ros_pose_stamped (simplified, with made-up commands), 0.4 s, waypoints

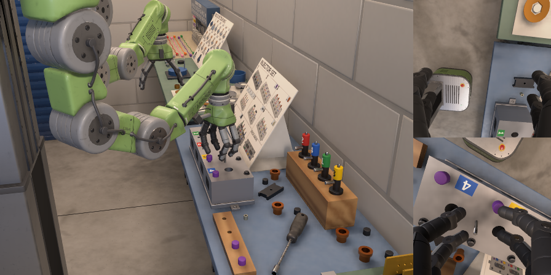R 418 109 123, 0 1 -100, -50 87 1, 41, tips 18 -29 147, 18 29 147, -18 29 146, -18 -28 146. L 295 570 200, 0 0 -100, 100 9 0, 126, tips 18 74 147, 18 -74 147, -18 -74 147, -18 74 147. Base. Camera 185 -1029 682, 16 90 -41, 98 -18 -2
right_pose: {position: {x: 0.4178, y: 0.1086, z: 0.1230}, orientation: {x: -0.257, y: 0.966, z: 0.004, w: 0.000}}
right_gripper: {position: 0.0414}
right_thumb: {thumb_x: 0.0181, thumb_y: -0.0286, thumb_z: 0.1470}
right_index: {index_x: 0.0184, index_y: 0.0289, index_z: 0.1466}
right_middle: {middle_x: -0.0184, middle_y: 0.0285, middle_z: 0.1461}
right_ring: {ring_x: -0.0184, ring_y: -0.0276, ring_z: 0.1465}
left_pose: {position: {x: 0.2948, y: 0.5698, z: 0.1999}, orientation: {x: 0.676, y: 0.737, z: 0.001, w: 0.001}}
left_gripper: {position: 0.1261}
left_thumb: {thumb_x: 0.0184, thumb_y: 0.0740, thumb_z: 0.1466}
left_index: {index_x: 0.0184, index_y: -0.0741, index_z: 0.1465}
left_middle: {middle_x: -0.0184, middle_y: -0.0741, middle_z: 0.1465}
left_ring: {ring_x: -0.0184, ring_y: 0.0741, ring_z: 0.1465}
base: {forward: 0.0000, left: 0.0000, turn_left: 0.000}

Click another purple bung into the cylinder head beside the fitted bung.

right_pose: {position: {x: 0.4200, y: 0.1054, z: 0.1106}, orientation: {x: -0.256, y: 0.967, z: 0.003, w: 0.007}}
right_gripper: {position: 0.0418}
right_thumb: {thumb_x: 0.0181, thumb_y: -0.0287, thumb_z: 0.1470}
right_index: {index_x: 0.0184, index_y: 0.0299, index_z: 0.1470}
right_middle: {middle_x: -0.0184, middle_y: 0.0278, middle_z: 0.1469}
right_ring: {ring_x: -0.0184, ring_y: -0.0295, ring_z: 0.1465}
left_pose: {position: {x: 0.2953, y: 0.5694, z: 0.2001}, orientation: {x: 0.681, y: 0.732, z: 0.000, w: -0.001}}
base: {forward: 0.0002, left: -0.0002, turn_left: 0.000}
